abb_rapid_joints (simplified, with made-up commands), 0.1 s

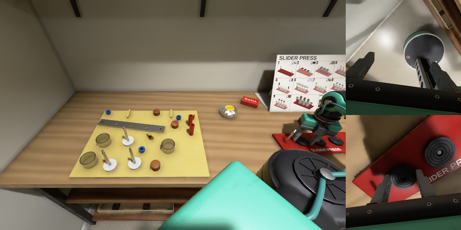R joints 90 138 -97 107 -93 83 -149, 89 -743 32, 0 -1 -100, -89 -46 0, 49. L joints 6 122 23 126 133 -93 42, 350 351 329, 0 0 -100, 0 -100 0, 110. Torso joints 608. Base. Head -37 42. Camera 118 -52 527, 59 -45 -66, -61 -80 0
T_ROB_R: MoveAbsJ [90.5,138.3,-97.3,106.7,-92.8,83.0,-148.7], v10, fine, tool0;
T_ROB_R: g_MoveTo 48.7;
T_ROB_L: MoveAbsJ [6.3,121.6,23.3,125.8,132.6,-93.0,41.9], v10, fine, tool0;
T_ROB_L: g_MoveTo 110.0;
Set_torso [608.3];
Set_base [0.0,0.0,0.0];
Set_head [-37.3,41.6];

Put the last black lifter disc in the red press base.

T_ROB_R: MoveAbsJ [90.5,138.2,-97.7,106.6,-93.0,82.6,-148.7], v30, fine, tool0;
T_ROB_R: g_MoveTo 37.5;
Set_base [0.1,0.2,0.0];
Set_head [-37.1,41.6];
